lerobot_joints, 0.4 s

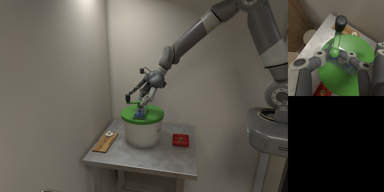R joints 12 20 5 113 36 35 -5, 663 32 254, 44 34 -83, 66 -75 5, 17, tips 0 -25 175, 30 106 172, 0 15 177, -30 106 172. Torso joints 744. Camera 269 914 612, 37 -87 -32, -92 -39 0
{"j1.pos": 11.9, "j2.pos": 19.8, "j3.pos": 5.3, "j4.pos": 112.6, "j5.pos": 36.3, "j6.pos": 35.3, "j7.pos": -5.2, "grip.pos": 11, "thumb_x.pos": 0.0, "thumb_y.pos": -25.2, "thumb_z.pos": 175.3, "index_x.pos": 30.3, "index_y.pos": 106.0, "index_z.pos": 171.6, "middle_x.pos": 0.0, "middle_y.pos": 15.3, "middle_z.pos": 177.0, "ring_x.pos": -30.3, "ring_y.pos": 105.7, "ring_z.pos": 171.8, "t1.pos": 743.6}

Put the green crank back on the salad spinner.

{"j1.pos": 13.4, "j2.pos": 21.6, "j3.pos": 6.8, "j4.pos": 113.4, "j5.pos": 39.9, "j6.pos": 33.3, "j7.pos": -8.4, "grip.pos": 2, "thumb_x.pos": 0.0, "thumb_y.pos": 2.8, "thumb_z.pos": 163.3, "index_x.pos": 30.3, "index_y.pos": 107.8, "index_z.pos": 170.7, "middle_x.pos": 0.0, "middle_y.pos": -22.7, "middle_z.pos": 156.0, "ring_x.pos": -30.3, "ring_y.pos": 108.7, "ring_z.pos": 169.7, "t1.pos": 743.7}
